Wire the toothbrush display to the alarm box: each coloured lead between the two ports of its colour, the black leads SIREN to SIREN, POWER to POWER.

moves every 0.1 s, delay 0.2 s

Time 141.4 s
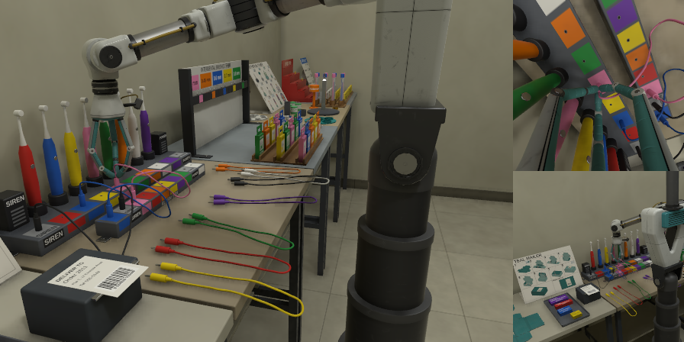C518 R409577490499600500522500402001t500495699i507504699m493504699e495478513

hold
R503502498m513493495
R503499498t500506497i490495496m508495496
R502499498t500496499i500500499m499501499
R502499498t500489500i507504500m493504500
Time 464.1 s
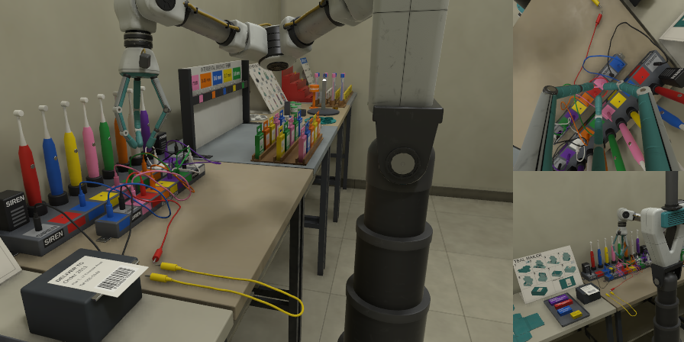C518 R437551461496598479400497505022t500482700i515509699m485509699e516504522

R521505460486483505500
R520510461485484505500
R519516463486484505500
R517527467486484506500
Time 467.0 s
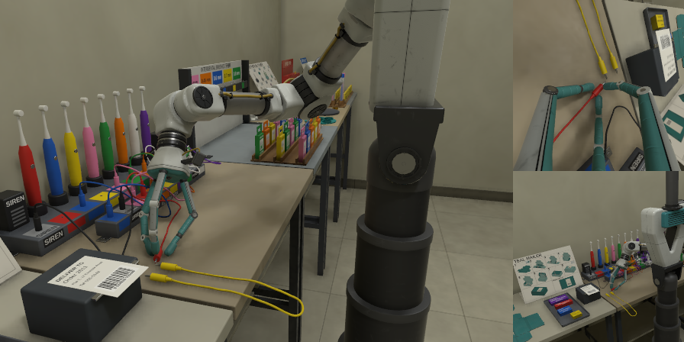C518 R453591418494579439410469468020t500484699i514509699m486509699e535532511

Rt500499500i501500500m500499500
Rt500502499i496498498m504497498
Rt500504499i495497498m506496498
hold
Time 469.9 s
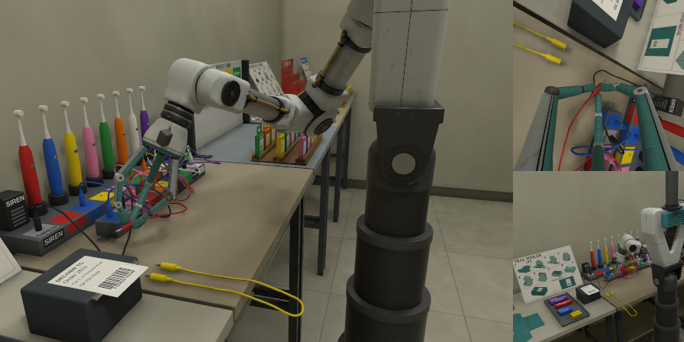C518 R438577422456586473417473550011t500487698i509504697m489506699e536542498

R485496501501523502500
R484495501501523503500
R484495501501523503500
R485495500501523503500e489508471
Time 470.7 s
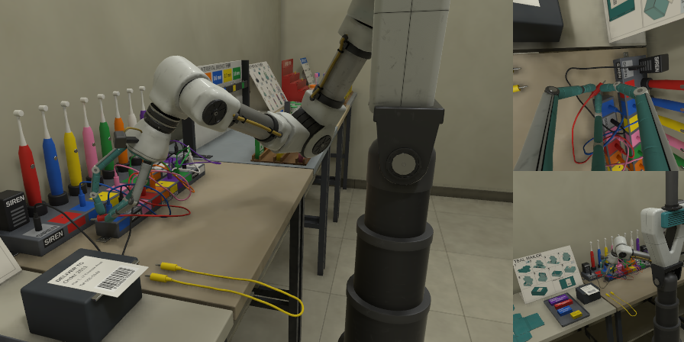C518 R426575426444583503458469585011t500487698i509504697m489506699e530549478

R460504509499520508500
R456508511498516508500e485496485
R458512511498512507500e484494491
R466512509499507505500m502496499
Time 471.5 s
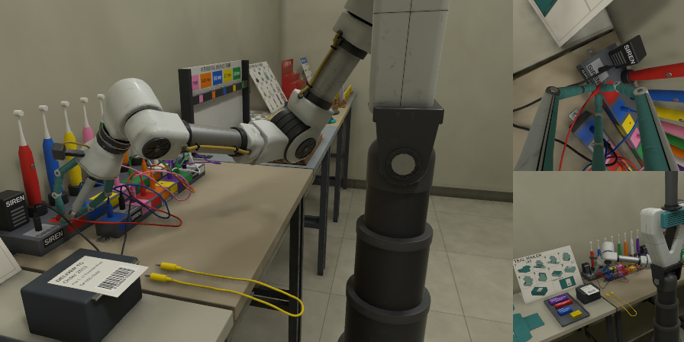C518 R403579433439577519489468594011t500487699i509504697m490507699e520548467

hold
R499502500
R497505501t500505499i497499500m505495498
R496506501m506495498
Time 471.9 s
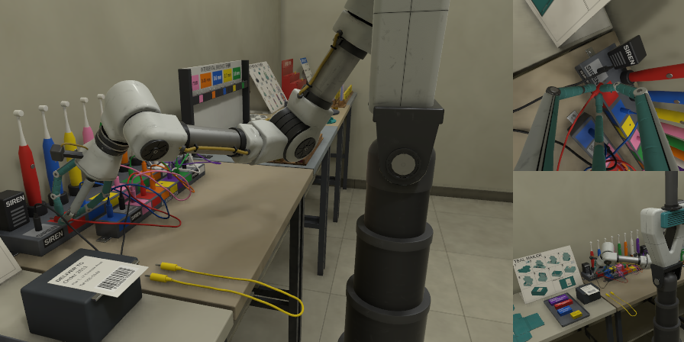C518 R403580433438576519489468594010t500488699i508504697m490507699e520548467

R498506499
R500504498t500503499i501500500m503496499
R502504498t500499500i504502501m499498500
R502503499t500496500i506503502m496500500
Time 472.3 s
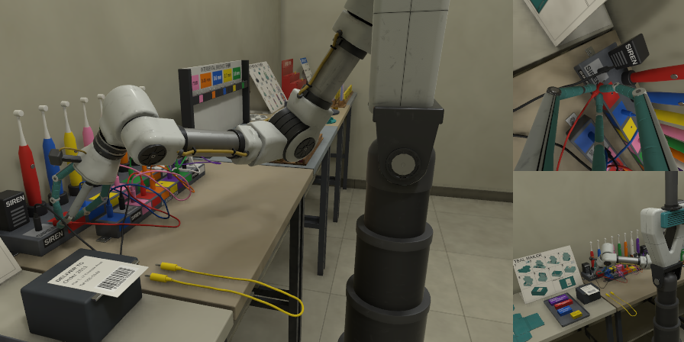C518 R402582433438576519489468594009t500488699i507504698m491508699e520548467

R502504499t500496500i506503502m495500500
R503504499502500505500t500497500i504503501
R504504498503500510500t500499500i502501500
R504504498505500514500
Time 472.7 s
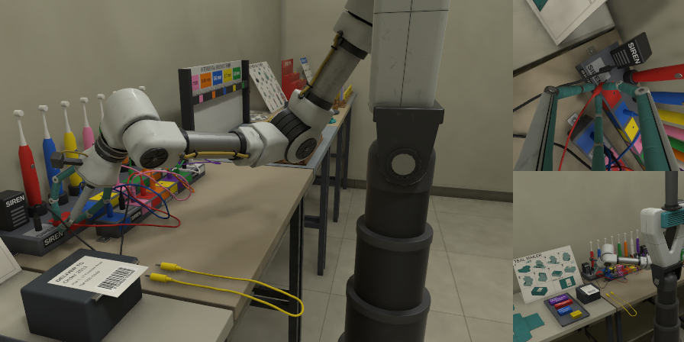C518 R402583433436574520490467594021t500483700i516509700m486508699e521548467

R504504498504500514500i499500500e517506508
R502502498503500510500
Ri498499500
R501499498
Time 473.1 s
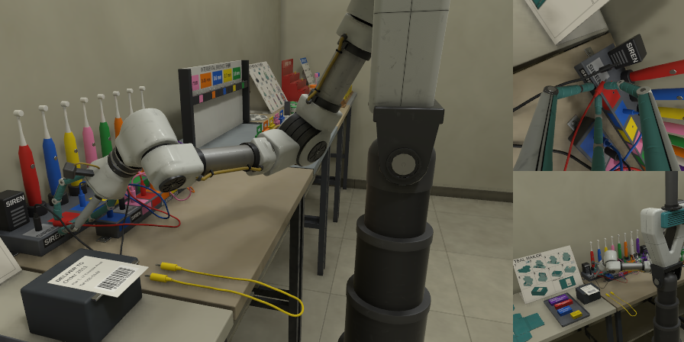C518 R403584433427564523495462592022t500483700i516510700m486508699e527551469

Rt500503500m502499500
Rt500502499i496497498m502499499
Rt500506498i490494496m508496497
Rt500506498i489493496m509495497
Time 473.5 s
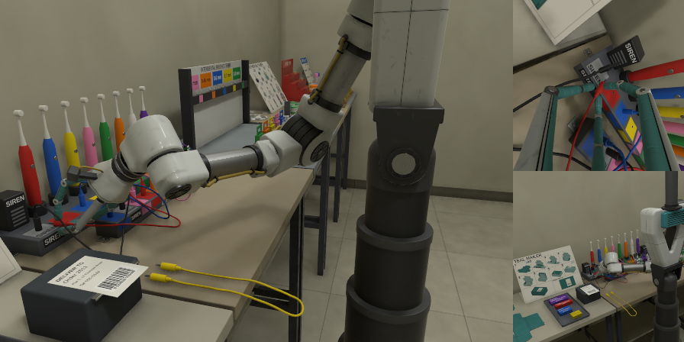C518 R403584433426563523496461592019t500486699i515509700m487507699e528551470

Rt500505499
Rt500505499i489494497m507496498
Rt500507498i488493496m508495497
R500500499t500508497i486492495m510494496
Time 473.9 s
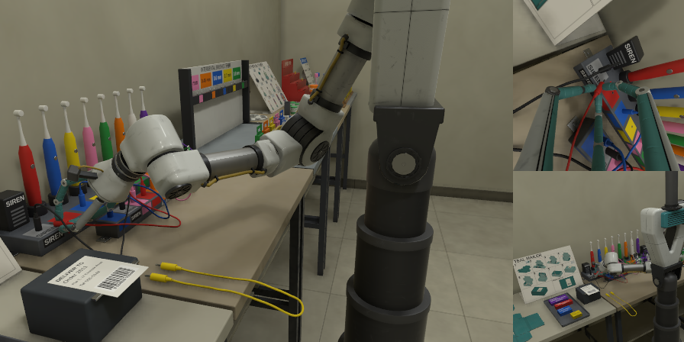C518 R403584433426563523496461592013t500488698i513507699m491506698e528551470

Rt500509497i485491495m511493496
R500500499t500510497i484491494m512493495
R500499499
R501496499
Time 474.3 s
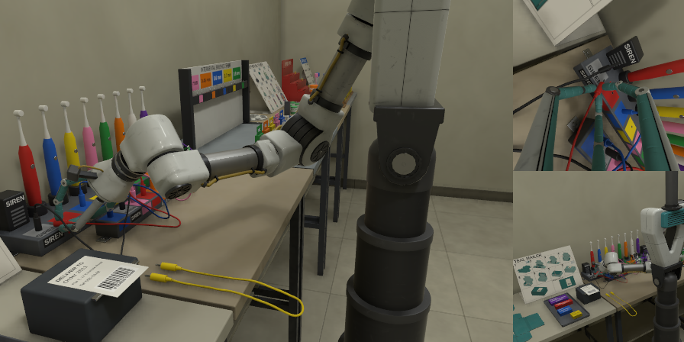C518 R402584433426563523496461592011t500489698i513507699m492506698e528551470

R502491499
R502483498502497497500
R502476498503495494500t500506498i490493496m507495497
R502466499505492489500e478487507
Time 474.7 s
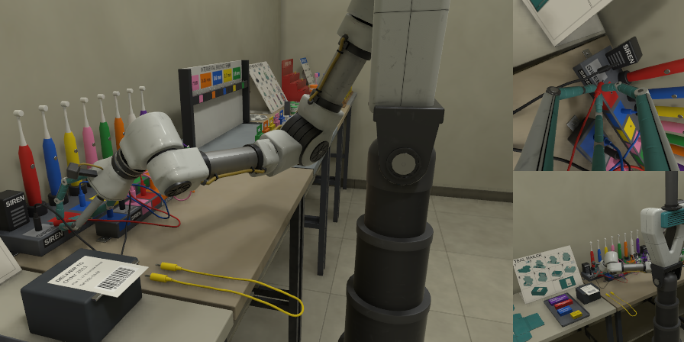C518 R403580433427564522493460592010t500489698i510507699m492506698e527551470

R502459499506490485500e470482507
R502453499507488483500t500507498i489493496m508494497e464478506
R502454499507487482500t500508497i488492495m510493496e462476503
R501460501506485482500t500510497i486491495m512493496e464475504
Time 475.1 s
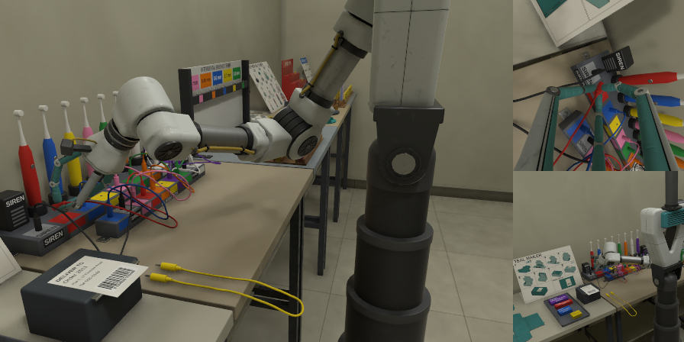C518 R404569433434573519478457588010t500489698i510507699m491506698e519545472

R498469504505485482500i486491494m513493495e467474506
R495481508504484483500t500507498i491494497m508495497
R493490511503483484500m507495497
R491496513502483484500
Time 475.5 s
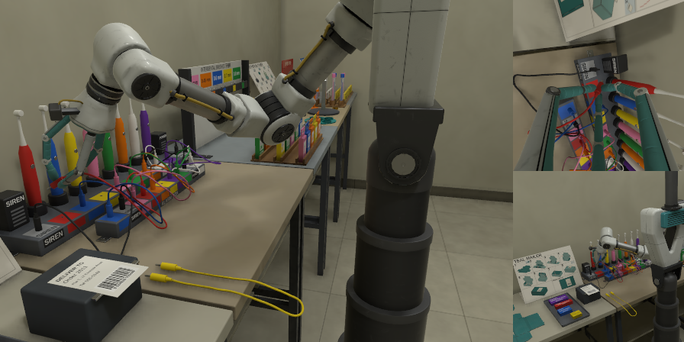C518 R404559434448584514454459579010t500488699i510507699m492505698e507537474

R491498514501483484500
R490499513501483484500
R490499513501483484500
R490499513501483484500
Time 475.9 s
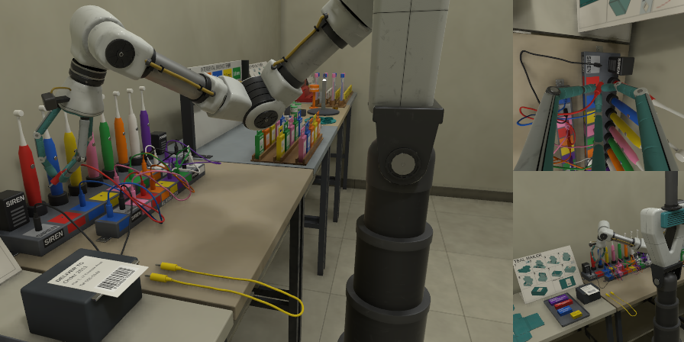C518 R402559438463593506432468566010t500488699i510507699m491505698e500529477

R490498513501483484500
R490499512501482485500
R491499512501483485500
R491500511501484485500
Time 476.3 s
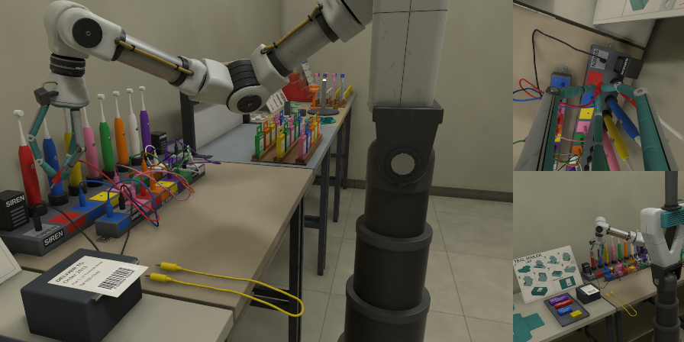C518 R399560443481598501415483550010t500488699i510507699m491505698e492519477

R491499510501485487500
R494499507501488490500
R496498505500492493500
hold
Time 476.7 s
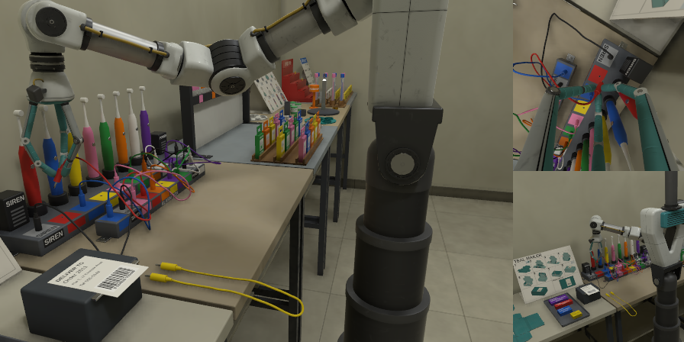C518 R397560446497600500406497533010t500488699i510507699m491505698e485509474

R500498501
hold
hold
hold
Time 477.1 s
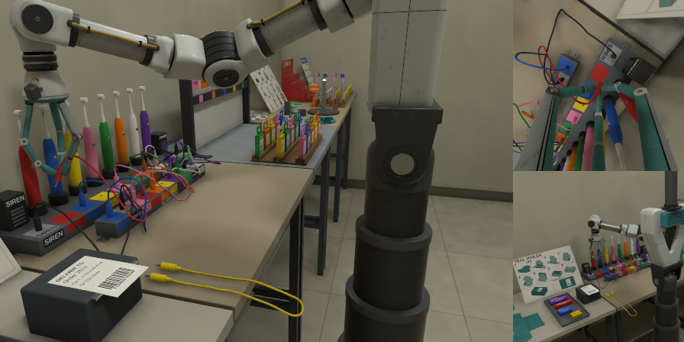C518 R397560447500600500405500530010t500488699i510507699m491505698e483507473

R501503499
R501509499t500505498i493494497m506497498
R502520500501500500500i494494497m505497498
R502528501t500505499i495495498m504498499
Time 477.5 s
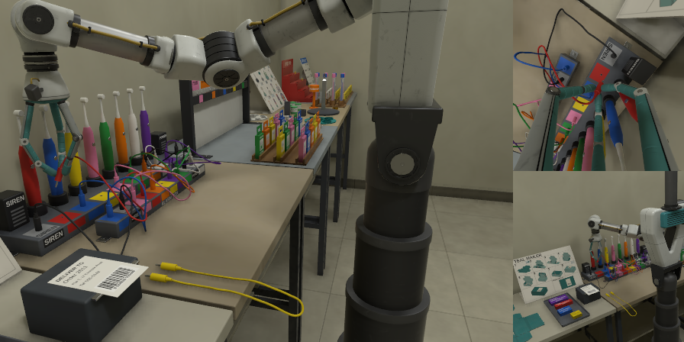C518 R397562447500600500405500530010t500488699i510506699m491505698e483507473

R502532501t500505499
R502530501t500504499i495496498
R502525500
R502519499m503498499
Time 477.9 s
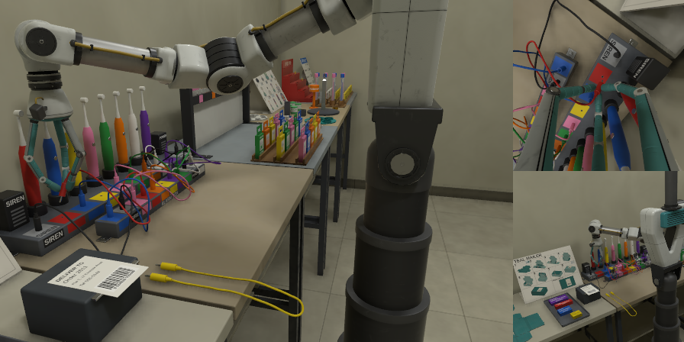C518 R397572448500600500405500530011t500488699i510506699m491505699e485511472

R501513499
R501509499
R499504497
R497500494
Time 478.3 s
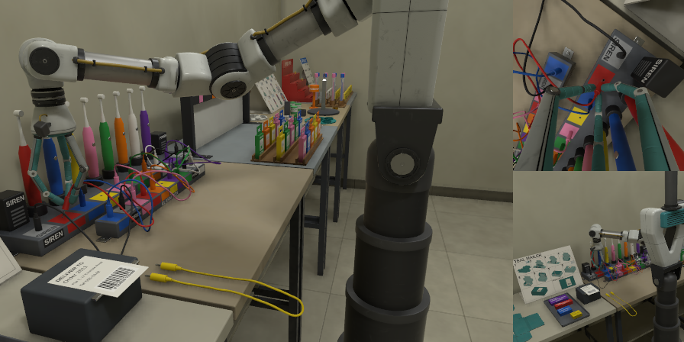C518 R397578448500600500405500530011t500488699i510506699m491505699e486513472

R496498491
R496497490
R496498490i497496499
R496499492e494492494
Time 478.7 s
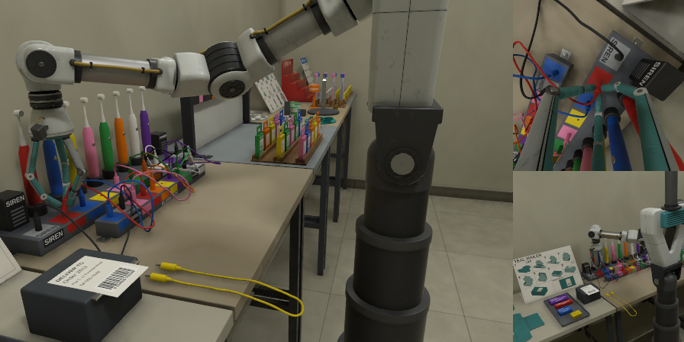C518 R396578446500600500405500530010t500488699i510506699m491505699e485512469

R497500494
hold
Ri497498498m503497498
hold
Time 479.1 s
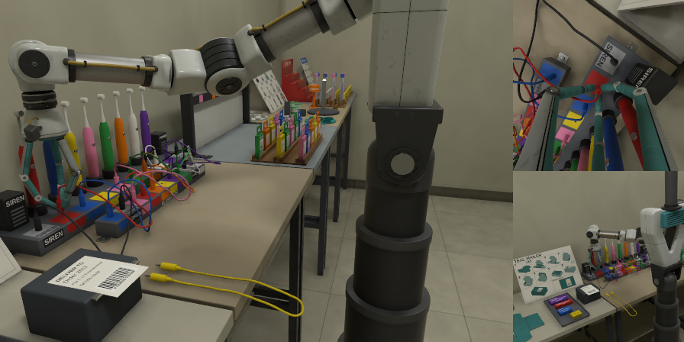C518 R395578444500600501405500530010t500488699i510505699m491505699e484510468

hold
R502499500t500505498i495497498m505496498
R502499501t500507498i492495498m507495498
R502501501i492495497m507494497
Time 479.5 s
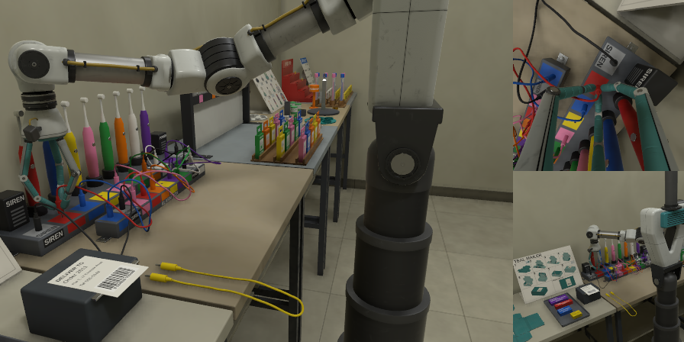C518 R395578444500600500405500530009t500488699i510506698m491505698e484510468

R502502500t500507498
R502504499m508494497
R502504499t500509497i492494496m509494496
R502505499t500510497i491493496m511493496
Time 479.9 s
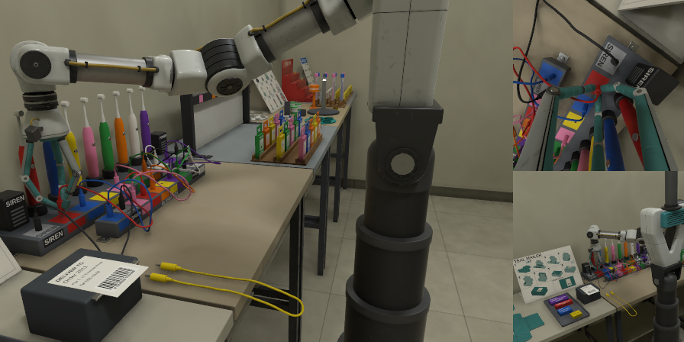C518 R395578445500600500405500530008t500488699i508506698m491504698e484511468

R502505499t500511496i489493496m512492495
hold
R501503499
Ri489492496
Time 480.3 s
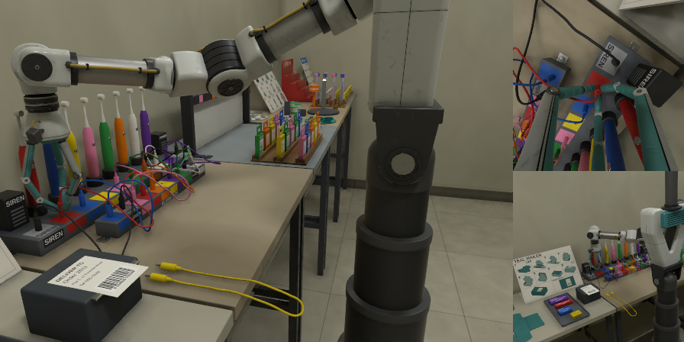C518 R395579445500600500405500530008t500489698i508506698m491504698e484511468

hold
hold
R501500500t500505499i495496498m506496498
R501499500t500501500i499500500m500500501
R501499499t500499500i501500500m499500500
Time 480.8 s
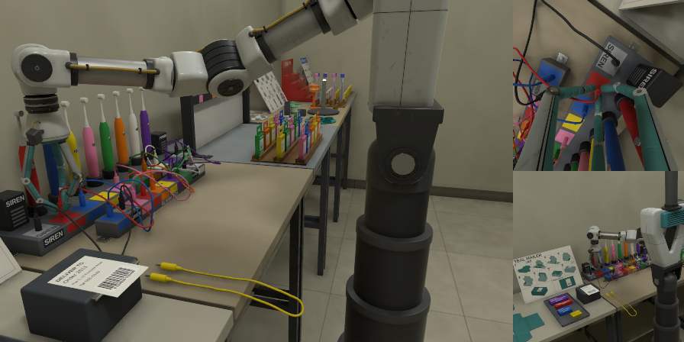C518 R395579444500600500405500530008t500489698i508506698m491504698e484511468

Rt500499500i501501500m499501500
R501499499t500499499i501501499m499501499
R501498499i501500500
R501493499
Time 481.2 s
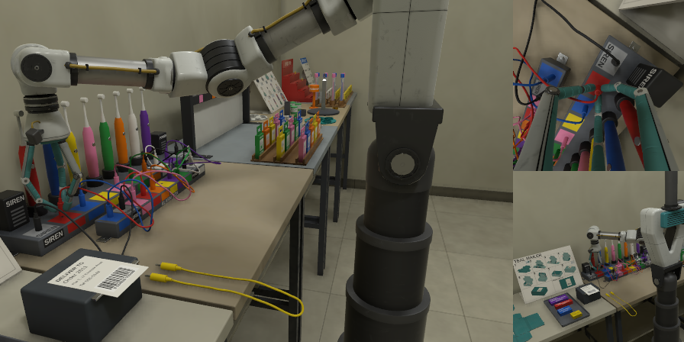C518 R395579445500600500405500530012t500487698i510507698m489506698e484511468

R501488499
R501487499t500499501i502501500m498501501
R501489499
R501493499t500499501
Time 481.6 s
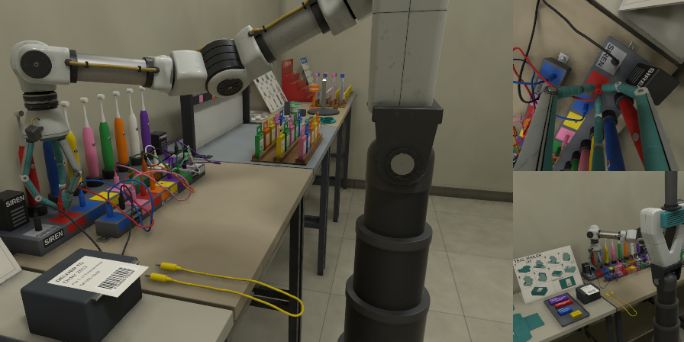C518 R395577445500600500405500530014t500486698i511507699m489506698e484511469

Rt500499501i502500501m499501501
hold
Rt500502501i499499501m501500501
Rt500505500i496498500m504498500
R501498499t500506500i496498500m505497500
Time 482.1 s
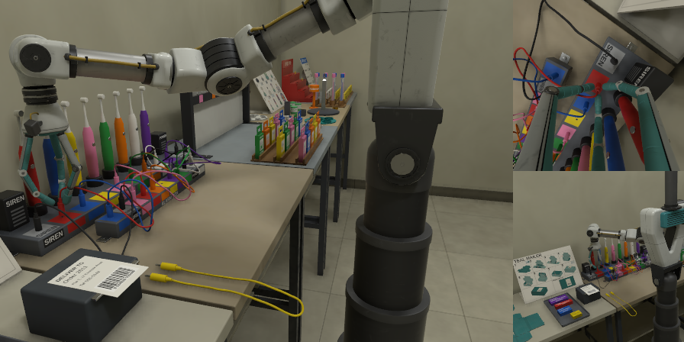C518 R395575445500600500405500530018t500485700i514508699m487508699e484510469

Rt500506500i495498500m505497500
Rt500506500i496498500m504498500
Rt500501500i496497500m505497500
Rt500503499i498498499m503498499
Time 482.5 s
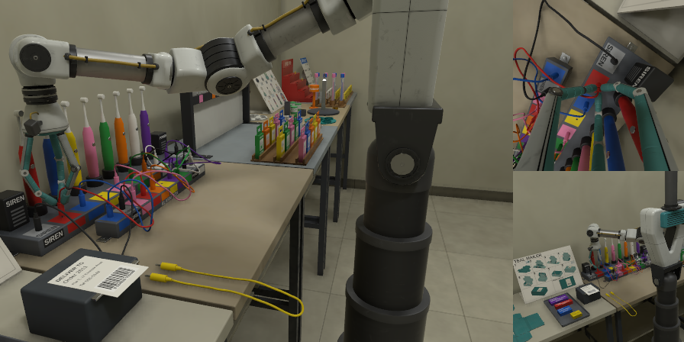C518 R395575445500600500405500530006t500492700i508505700m492505700e484510469

Rt500508497i493495497m508495496
Rt500512495i488493494m512493494
Rt500513495i486492494m514492494
Ri486492494m514492494
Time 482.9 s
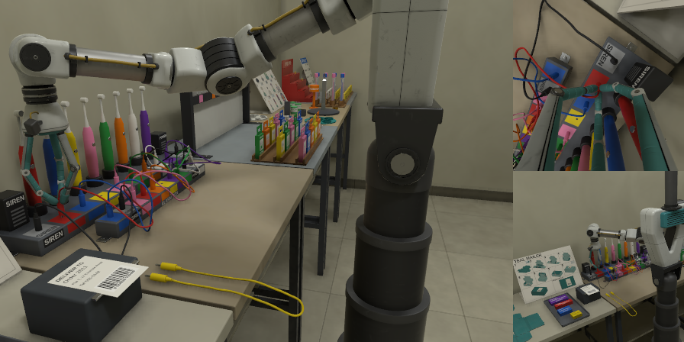C518 R395575445500600500405500530002t500493700i507504699m493504699e484510469

hold
R501500498
R501502498
R501505498
R502509499
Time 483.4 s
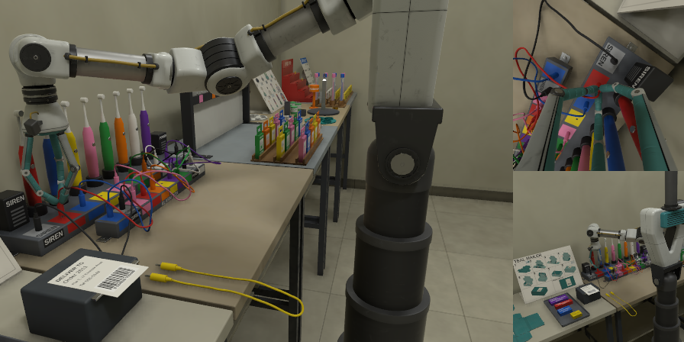C518 R395575445500600500405500530002t500494699i507504699m494504699e484510469

R502513499
R503515498
R503516498
R503517499
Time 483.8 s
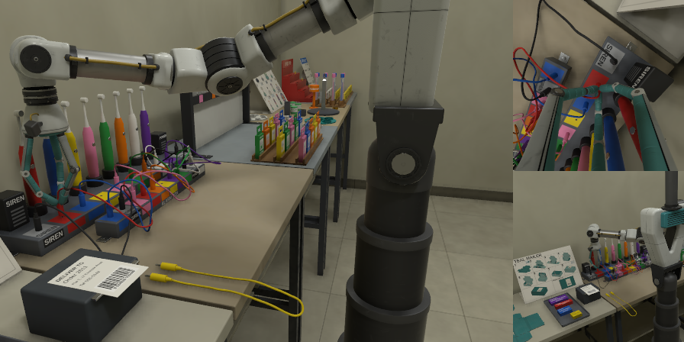C518 R395576445499600501405499530001t500494699i507504699m494504699e484510468

R502514499
hold
hold
R502510499
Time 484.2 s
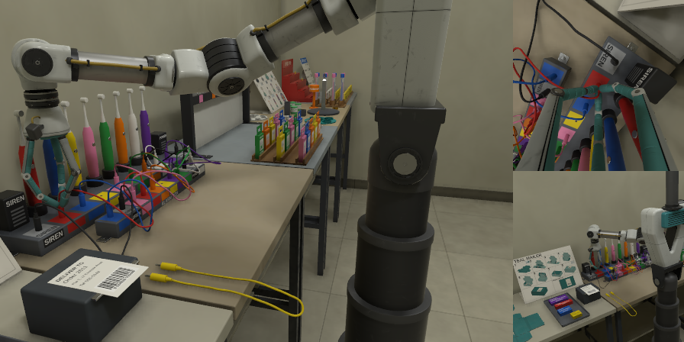C518 R395577444499600501405499530002t500494699i507504698m493503698e484511468

R502507499
R501505499
R501504499
hold
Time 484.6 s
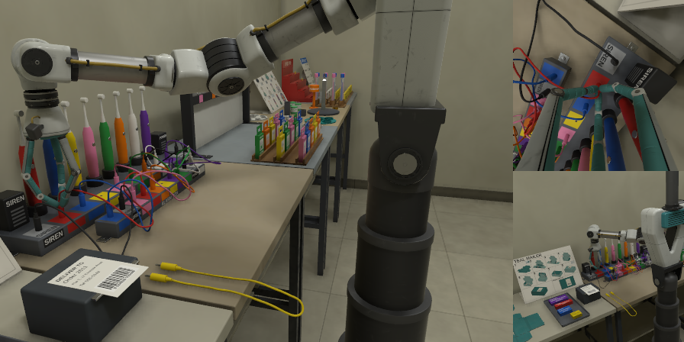C518 R395577444499600501405499530002t500494699i507504699m493504699e484511468

hold
R501501499t500510496i488493495m512493495
R501499499t500501498i496498498m504498498
Rt500492500i505503500m495503500
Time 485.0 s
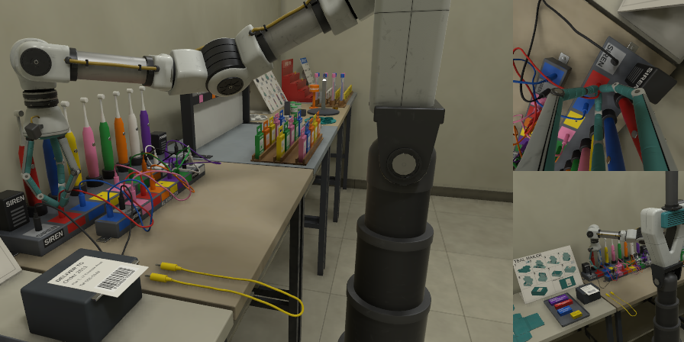C518 R395577444500600501405500530002t500494699i507504699m493504699e484511468

Rt500490501i508505501m492505501
Rt500490501i508505501m492506501
Rt500496501i504502501m496503501
Rt500499500
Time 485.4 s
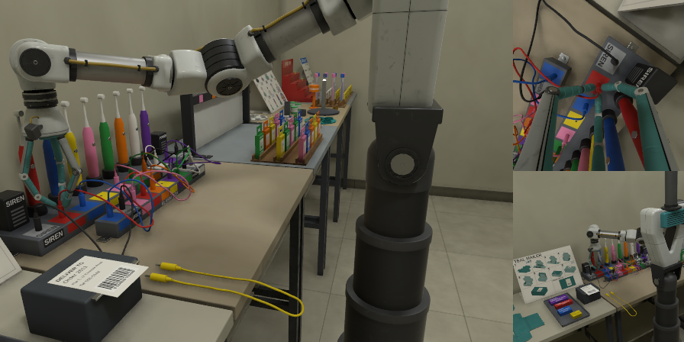C518 R395577445500600500405500530020t500483699i514508699m486508699e484511468

R501497499500499500500t500501500
R502491499500498501500
R501483499500496501500
R502469499501492502500
R502455498501488502500
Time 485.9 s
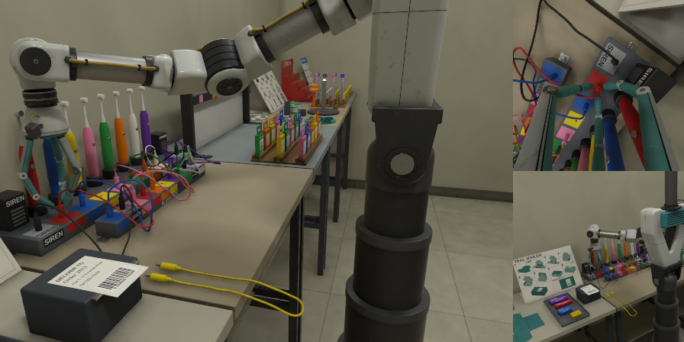C518 R395575445499600500404499528022t500483700i515509700m485509700e484511469

R504445497502484503500e495482515
R506442495502481503500
R511452493503479503500e497483518
R516466490504478503500e499484523
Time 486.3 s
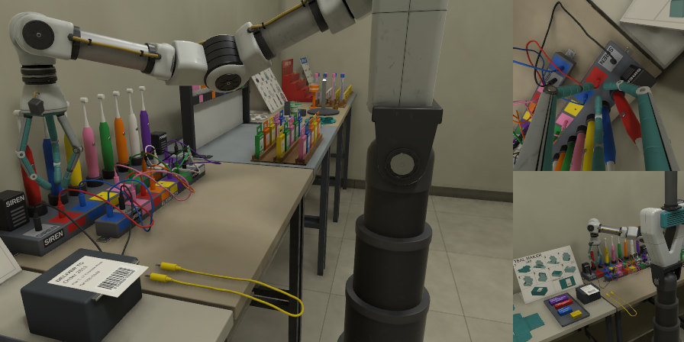C518 R396560444496600501401496514022t500483700i515509700m485509700e483506474

R521482488505477502500e502484528
R524492486505477502500e503482530
R525498485505477502500e505484528
R525500485505478502500e505489522
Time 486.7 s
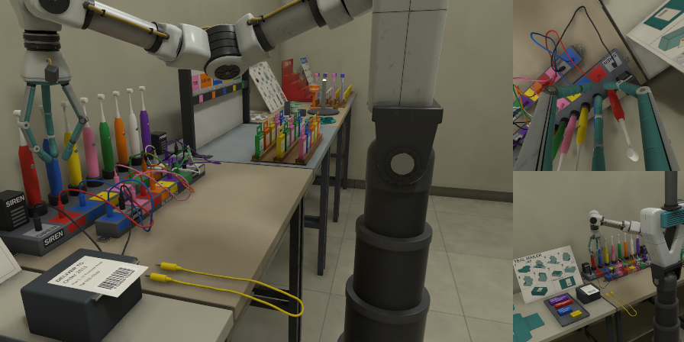C518 R401549441491600505401492487022t500483700i515509700m485509700e484501483

R525501485505478502500e505488521
R525501486505478502500e505489519
R525501486505477502500e505492516
R525500486505477502500e506497513
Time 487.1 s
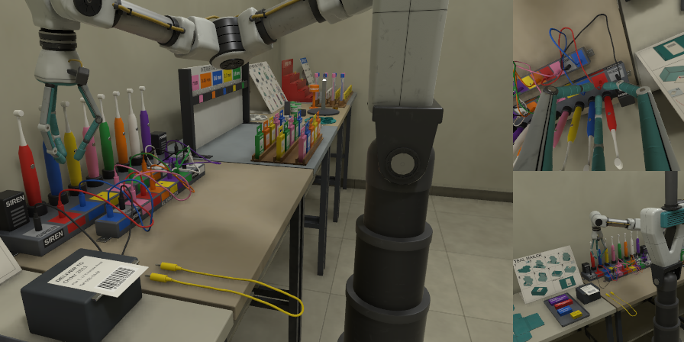C518 R410550436486599509410491457022t500483700i515509700m485509700e486497491

R525500486505477502500
R525500485505478502500
R525500486505478502500
R525500486505478502500
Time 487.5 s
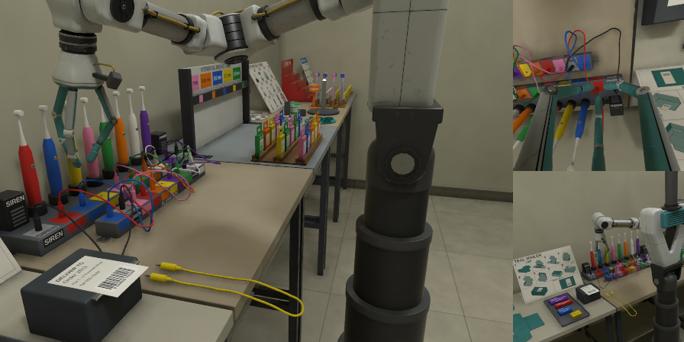C518 R418550432480597510425492434022t500483700i515509700m485509700e488496495

R525500486505477502500
R525501486505477502500
R525501486506477503500
R526500486506478503500
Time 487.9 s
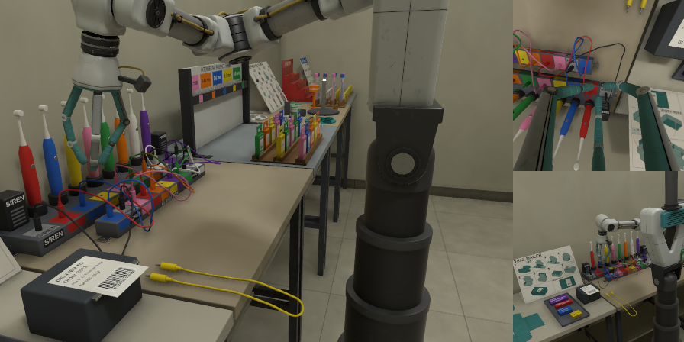C518 R425550428475596510443494418022t500483700i515509700m485509700e489496498

R527500485506478502500
R528500484507478502500
R528502484508478502500
R529502483509479502500
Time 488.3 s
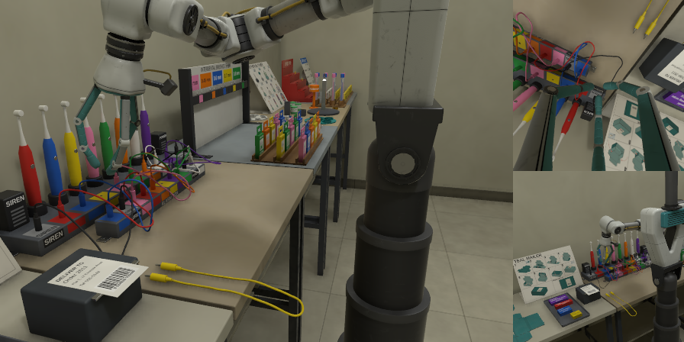C518 R435550423469594510471500404022t500483700i515509700m485509700e490496500

R529502483510479501500
R529502483510479501500e493492493
R529502483510479501500e491486493
R529502484510479502500e488476493
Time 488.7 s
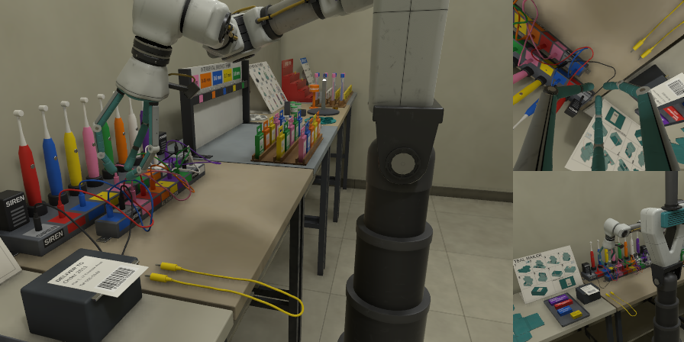C518 R443551418464593511493509401022t500483700i515509700m485509700e488494498

R529502484510479502500e487477490
R529503484510479502500
R529504484510480501500
R528505484511480501500
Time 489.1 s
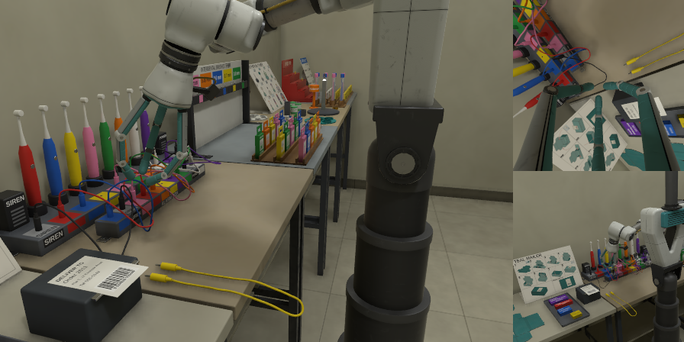C518 R452552413459590512518521404022t500483700i515509700m485509700e484488494

R525508486511480501500
R522511487512479501500
R519515489512480501500
R517518490513480501500
